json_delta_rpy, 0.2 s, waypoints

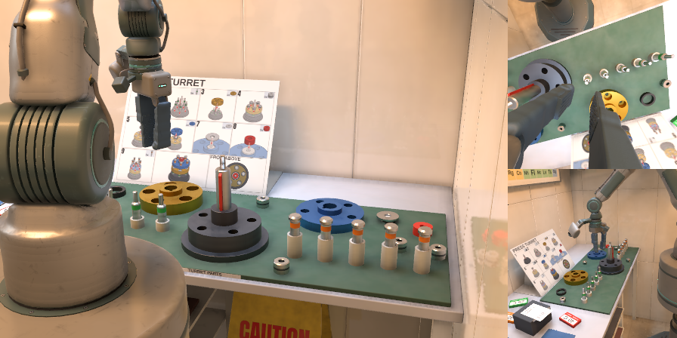R 460 236 207, 1 0 -100, 31 95 1, 31. Base. Camera -405 -563 556, 80 50 -34, 53 -85 -1

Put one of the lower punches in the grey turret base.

{"arm": {"position": {"x": -0.1, "y": -0.1, "z": -22.4}}, "base": {"forward": 0.1, "left": 0.0, "turn_left": 0.0}}
